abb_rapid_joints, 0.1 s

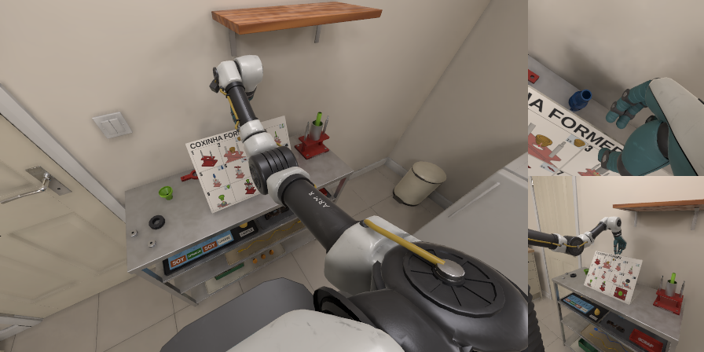R joints 65 2 53 2 -91 -2, 678 -250 285, -16 0 -99, 99 1 -16, 31, tips 15 24 125, 24 70 126, 6 71 125, -10 40 66, -22 39 59. Torso joints 447. Base. Head -27 48. Camera 64 -39 698, 59 -30 -75, -45 -89 0
MoveAbsJ [65.5,2.1,52.9,2.0,-90.5,-1.8], vmax, fine, tool0;
g_MoveTo 31.1;
Set_thumb [14.8,24.0,124.7];
Set_index [24.0,69.7,125.8];
Set_middle [6.4,70.6,125.4];
Set_ring [-9.9,40.1,65.7];
Set_little [-21.6,39.2,59.3];
Set_torso [447.2];
Set_base [0.0,0.0,0.0];
Set_head [-27.0,48.0];

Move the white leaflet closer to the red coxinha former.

MoveAbsJ [62.3,1.9,56.3,1.6,-90.6,-1.1], vmax, fine, tool0;
g_MoveTo 22.9;
Set_thumb [14.8,28.9,124.6];
Set_index [23.9,63.8,125.7];
Set_middle [6.4,65.7,125.3];
Set_ring [-9.9,40.1,65.9];
Set_little [-20.9,39.0,58.4];
Set_base [0.0,-0.1,0.0];
